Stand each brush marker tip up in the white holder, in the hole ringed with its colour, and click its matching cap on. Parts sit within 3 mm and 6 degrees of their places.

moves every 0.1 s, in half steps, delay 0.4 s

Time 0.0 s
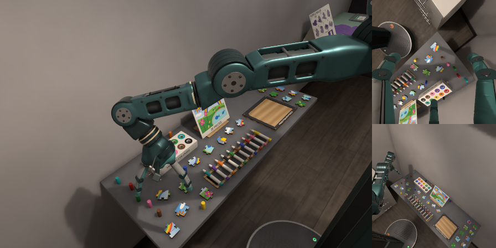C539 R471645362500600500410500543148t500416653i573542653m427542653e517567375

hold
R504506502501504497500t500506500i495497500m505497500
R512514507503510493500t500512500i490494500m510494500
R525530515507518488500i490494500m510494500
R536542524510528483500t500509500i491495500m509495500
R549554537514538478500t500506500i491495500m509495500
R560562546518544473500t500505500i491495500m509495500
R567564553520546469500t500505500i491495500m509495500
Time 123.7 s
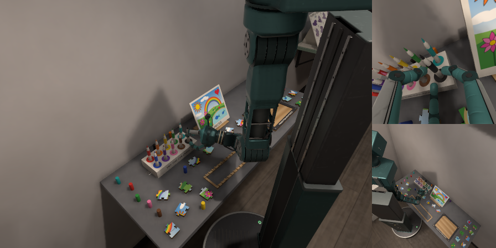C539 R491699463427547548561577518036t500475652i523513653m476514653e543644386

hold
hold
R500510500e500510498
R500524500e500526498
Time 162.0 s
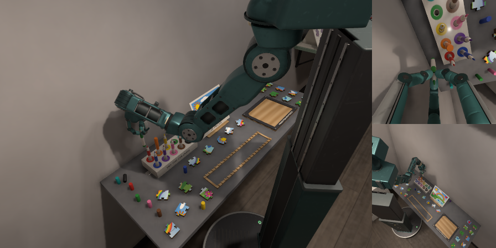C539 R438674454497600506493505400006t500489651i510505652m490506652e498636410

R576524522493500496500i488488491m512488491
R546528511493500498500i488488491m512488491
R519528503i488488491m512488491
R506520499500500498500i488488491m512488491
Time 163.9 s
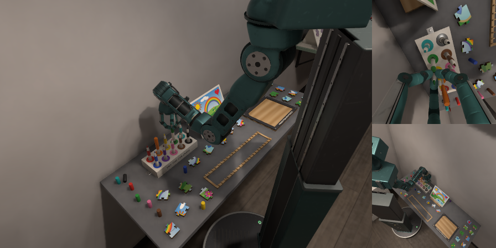C539 R467684468501600495493496400006t500489651i510505652m490506652e515643413

R500524500i488488491m512487491
Ri488488491m512487491
R500504498i488488491m512487491
Ri488488491m512487491
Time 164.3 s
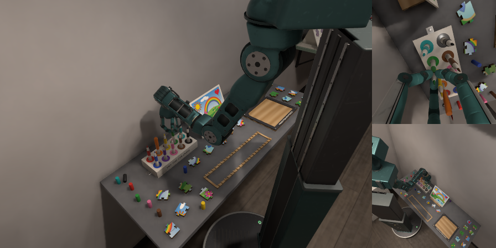C539 R467690468501600495493495400006t500489651i510505652m490506652e516644412

Ri488488491m512487491
R500502500t500509496i491491494m509491494
Rt500503498i497497498m503497498
R500504500t500499500i501500500m499500500
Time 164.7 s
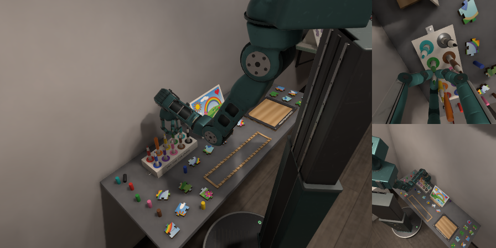C539 R467692467501600496493496400006t500489651i509505652m490506652e516644412

R500502500t500499500i501501500m499501500
R500500500t500498500i502501500m498501500
Rt500497500i502501500m498501500
R500498500t500494500i506503500m494503500
R500496502t500487501i511506500m490506500
R500490502t500490501
R499482504
R498474509
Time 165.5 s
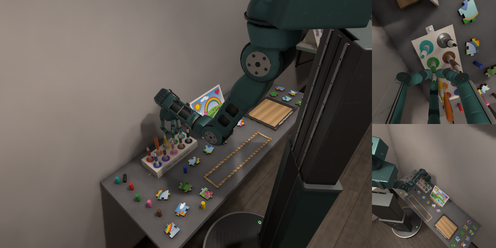C539 R467692467501600495493496400012t500485651i512507652m488507652e516644412

R497470511
R497468511
R498478507
hold
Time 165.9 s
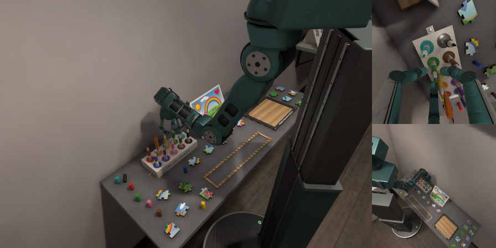C539 R467689468501600496493496400034t500475652i522513652m479512652e515644413

hold
R499488494500496500500t500503500i498499500m502499500
R493476487502490501500t500504500i496498500m504498500
R480468470502486501500t500504500
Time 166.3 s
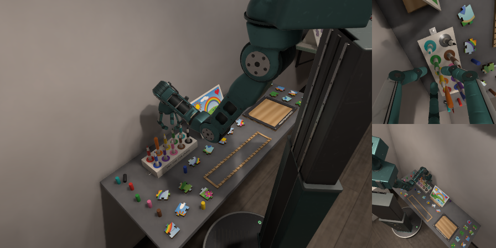C539 R466684470501600496493496400035t500474652i522513652m478513652e514643414

R465466451500484500500t500503499i496498499m504498499
R452470432500482500500t500501500i499499500m501499500
R442478416500482500500
R435488407500482500500
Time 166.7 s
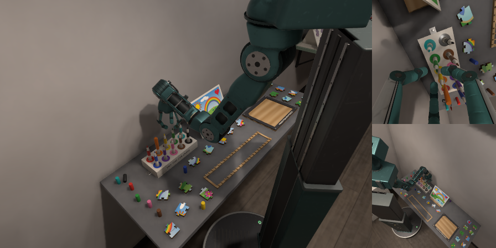C539 R465681468501600497497497400030t500477652i520512652m480512652e514643413

R433496405500484500500
R435508407500484502500
R436516409500484502500
R436524411500486500500
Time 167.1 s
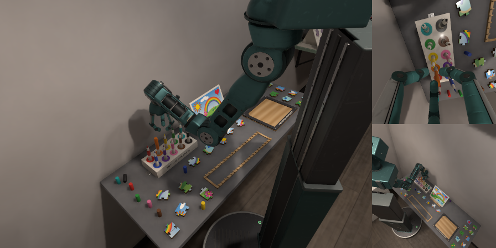C539 R455675453501600497510497401026t500479652i519511652m482510652e509642407

R438530410500486500500
R439540412500484502500
R442550418500484502500
R448562424500484502500
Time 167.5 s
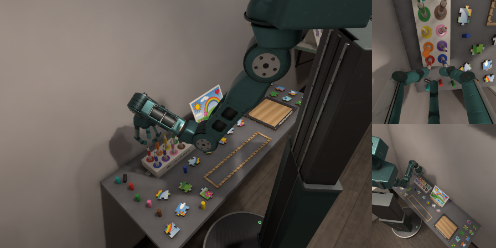C539 R441677434501600498521498402026t500479652i519511652m482511652e504641400

R454570433500484502500
R466574449500484502500
R477570467499486502500
R488556486499490502500
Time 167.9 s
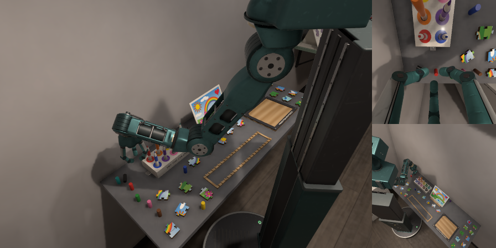C539 R429686416501600499532499405026t500479652i519511652m482511652e498639394

R495538497500494502500
R500520500
hold
hold
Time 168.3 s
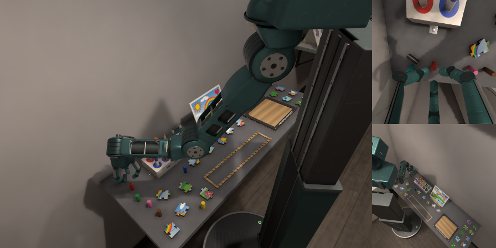C539 R422701406501600500542499409026t500479652i519511652m482511652e495637391

hold
hold
R500508502
R502518500
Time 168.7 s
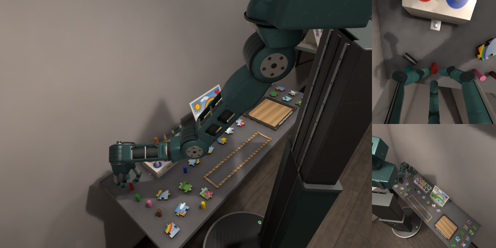C539 R422705406501600500544500410026t500479652i519511652m482511652e495637390

R500526500
R500528498499498502500
R500526500
R502524500500500500500
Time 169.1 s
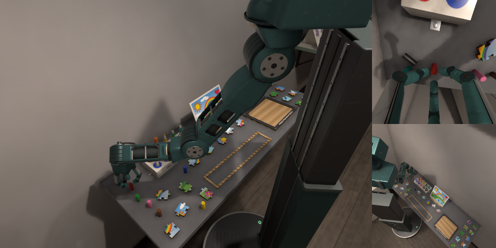C539 R422707406501600500544500410026t500479652i519511652m482511652e495636390

hold
R500504500
hold
Rt500505500i496498500m504498500
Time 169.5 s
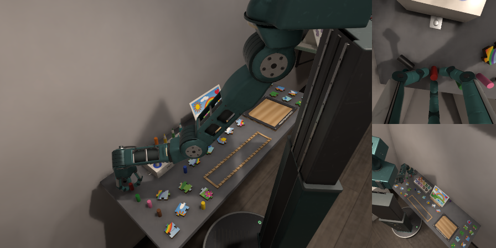C539 R422712406500600500544500410026t500479652i519511652m482511652e494636391

hold
Rt500505500i496498500m504498500
Rt500505500i496498500m504498500
Rt500505500i496498500m504498500
Rt500505500i496498500m504498500
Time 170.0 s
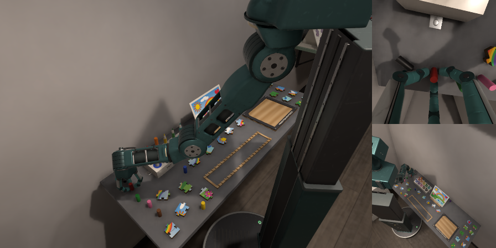C539 R422713406500600500544500410020t500482653i516510652m484509652e493636390

Rt500503498i496498498m504498498
Rt500508495i489493493m512493493
Rt500514492i482489488m519489488
Rt500516492i480489487m520489487
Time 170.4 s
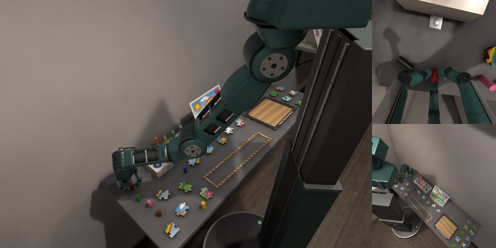C539 R422712406500600500544500410014t500486653i514508653m486508653e493636390

Rt500515492
hold
hold
R500486500
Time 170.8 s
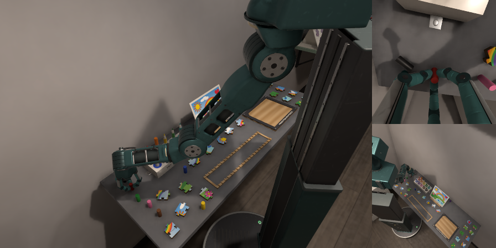C539 R422713406500600500544500410010t500488652i513507652m488507652e493636390

R501470504
R508452515
R516440531
R527430551
R535426567498500500500
R539424575
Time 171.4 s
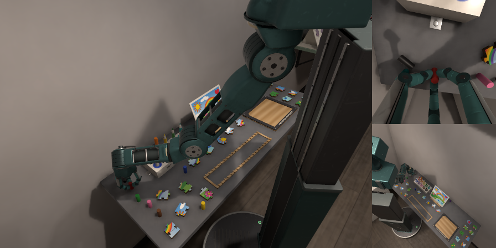C539 R423709407500600500544500410010t500488652i513507652m488507652e496637391

R538422577498500499500
R538422577498500499500
R537426575498500499500
R536438569498500499500
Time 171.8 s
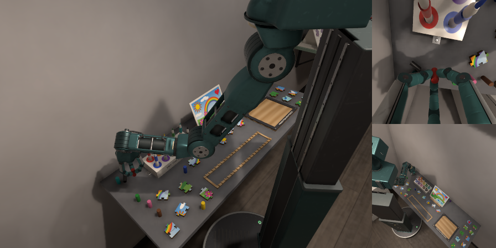C539 R428694418499600499544500410010t500488652i513507652m488507652e503641396

R532454560498500499500
R520486538498500499500
R508512516
R501518504
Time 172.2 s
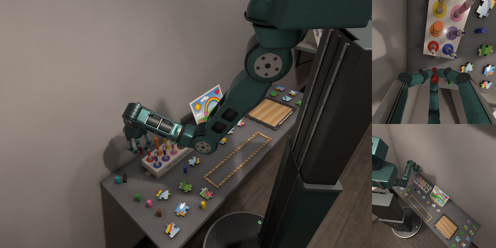C539 R436678434499600497544498410010t500488652i513507652m488507652e505641403

hold
Rt500513493i480490488m520489487
hold
hold
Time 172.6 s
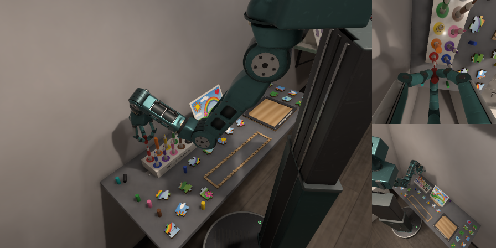C539 R440676440500600496544496410010t500488652i513507652m488507652e506641405

R499508496t500519488i473486481m527486480
R499516494502500500500t500521487i472485479m529485478
R499522496i471485479m529485478
R500524498i471485479m529485478
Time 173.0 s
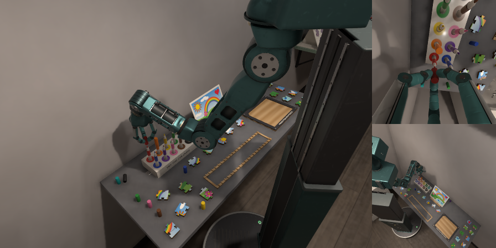C539 R440676440500600496544496410010t500488652i513507652m488507652e506641405

R500524500i471485479m529485478
R500524500i471485479m529485478
R500524500i471485479m529485478
R502524500i471485479m529485478
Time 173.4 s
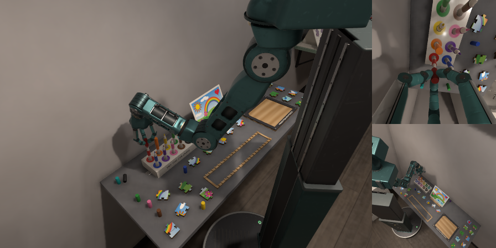C539 R440680440500600497544497410010t500489651i512507652m488507652e507642404

R500522500i471485479m529485478
R500520500i471485479m529485478
Ri471485479m529485478
Rt500520488i471485479m529485478
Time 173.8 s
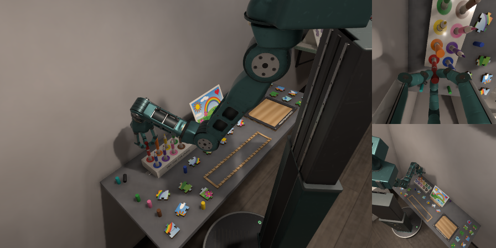C539 R440685440500600497544497410010t500489651i512507652m488507652e508643404

R501504498i471485479m529485478
R500498498i471485479m529485478
R500494498i471485479m529485478
R500492500i471485479m529485478
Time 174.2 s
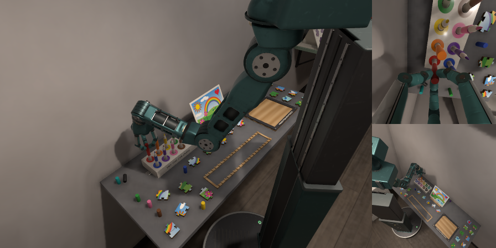C539 R440687440500600497544498410010t500489651i512507651m488507652e508643404

Ri471485479m529485478
R502496500i471485479m529485478
R500498500i471486479m529485478
Ri471486478m529485478
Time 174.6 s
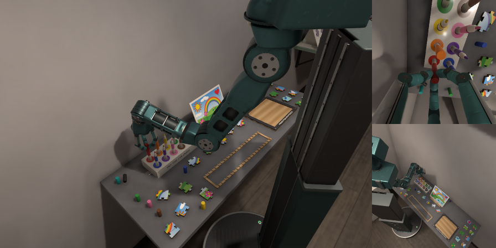C539 R440686440500600497544497410010t500489651i512507652m488507652e508643403

Ri471486478m530485477
Ri471486478m530485477
Ri471486478m530486477
Ri471486478m530486477
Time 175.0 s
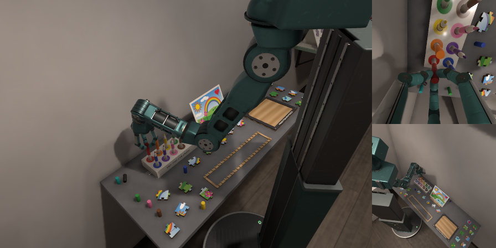C539 R440685440500600497544497410010t500489651i512507652m488507652e508643404

Ri471486478m530486477
R500504500i471486478m530486477
R500510500t500515491i477489485m523489484
Rt500505498i492496496m509496496
Rt500499500i501500500m499500500
Rt500499500
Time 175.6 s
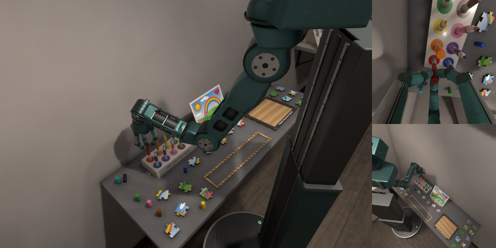C539 R440685440500600497544497410010t500489651i512507651m488507652e508643404

Rt500498500i501501500m499501500
Ri501501500m499501500
Rt500495500i504502500m496502500
Rt500494500i505503500m495503500
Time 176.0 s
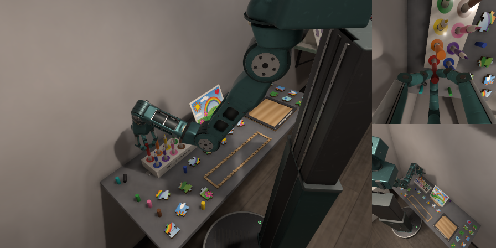C539 R440686440500600497544497410014t500486652i514508652m486508652e508643403

Ri504502500m497502500
Ri501501500
hold
R500494500
R500486500t500499500
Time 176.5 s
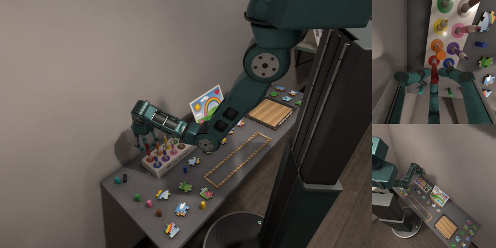C539 R440687440500600497544497410024t500481652i518511652m482510652e508643403

R500474500
R500470500t500499501
R500478500
hold
hold
